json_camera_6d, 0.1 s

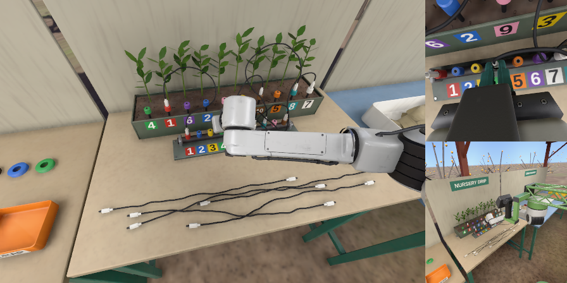R 36 -48 641, -12 8 99, 98 -15 13, 11. Base. Head -12 50. Camera 535, 0 -64 -77
{"arm": {"position": [0.036, -0.048, 0.641], "rotation": [-0.160, -0.985, 0.059, 0.980, -0.152, 0.128], "gripper": 0.011}, "base": [0.000, 0.000, 0.000], "head": [-0.209, 0.872]}

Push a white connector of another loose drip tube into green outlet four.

{"arm": {"position": [0.035, -0.051, 0.637], "rotation": [-0.160, -0.986, 0.053, 0.980, -0.152, 0.128], "gripper": 0.021}, "base": [0.000, 0.000, 0.000], "head": [-0.208, 0.872]}
